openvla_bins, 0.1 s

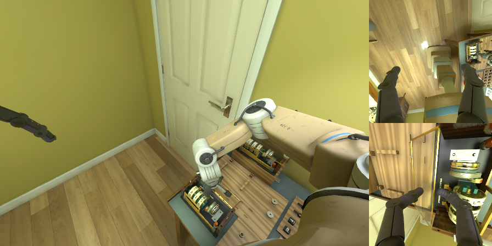R 135 300 686, 22 60 77, -72 63 -29, 29, tips 0 -23 146, 0 22 147. L -331 49 263, 0 76 64, 87 -32 38, 126, tips 0 75 146, 0 -74 147. Base. Head -30 40. Camera 738, 0 -76 -65

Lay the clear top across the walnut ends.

129 128 129 128 128 128 59 128 128 128 128 128 128 128 128 128 128 128 128 255 128 128 128 128 128 128 128 128 128 128 128
